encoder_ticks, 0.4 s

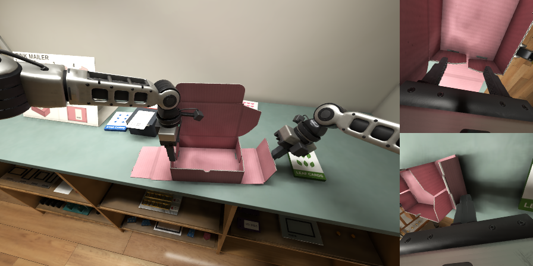R joints 68 53 -83 84 105 -65 22, 478 -220 857, 0 48 -88, 1 -88 -48, 0. L joints 94 26 -112 87 94 -69 -31, 482 114 879, 1 0 -100, -100 0 -1, 75. Torso joints 420. Base. Head 3 43. Camera 120 4 1298, 73 4 -69, 6 -100 0
2821,2654,1103,3008,3240,1309,2304,0,3116,2345,770,3037,3122,1258,1697,75,420,0,0,2048,2088,2543

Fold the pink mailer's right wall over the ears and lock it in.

2833,2642,1120,3033,3260,1307,2338,31,3098,2343,761,3034,3114,1274,1699,76,420,0,0,2048,2088,2543
